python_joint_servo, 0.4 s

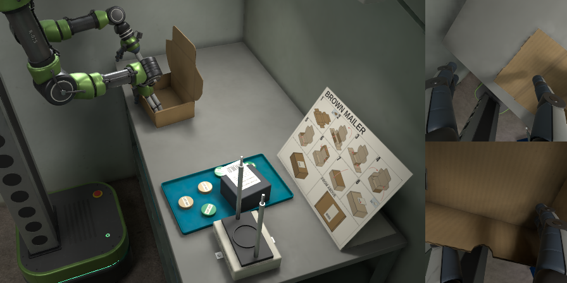R joints -19 1 82 41 -84 75, 428 -18 818, 10 6 -99, 44 -90 -1, 126, tips 0 -76 146, 12 75 147, -12 75 146. L joints 11 -9 101 25 -74 110, 435 274 859, 0 21 -98, 59 -79 -17, 126, tips 0 75 145, 12 -74 147, -12 -74 146. Torso joints 751. Base. Camera 175 -1364 1814, 28 70 -66, 93 -37 0
right.servo_j([-0.336, 0.017, 1.426, 0.722, -1.466, 1.316])
right.gripper.move(0.126)
right.move_thumb(0.000, -0.076, 0.146)
right.move_index(0.012, 0.075, 0.147)
right.move_middle(-0.012, 0.075, 0.146)
left.servo_j([0.191, -0.157, 1.757, 0.440, -1.286, 1.917])
left.gripper.move(0.126)
left.move_thumb(0.000, 0.075, 0.145)
left.move_index(0.012, -0.074, 0.147)
left.move_middle(-0.012, -0.074, 0.146)
torso.move(0.751)
base.move(0.000, 0.000, 0.000)

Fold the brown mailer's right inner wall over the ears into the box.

right.servo_j([-0.283, 0.036, 1.330, 0.816, -1.480, 1.222])
right.gripper.move(0.118)
right.move_thumb(0.000, -0.075, 0.146)
right.move_index(0.012, 0.075, 0.146)
right.move_middle(-0.012, 0.032, 0.153)
left.servo_j([0.420, -0.170, 1.748, 0.490, -1.371, 1.697])
left.move_index(0.012, -0.074, 0.146)
torso.move(0.750)
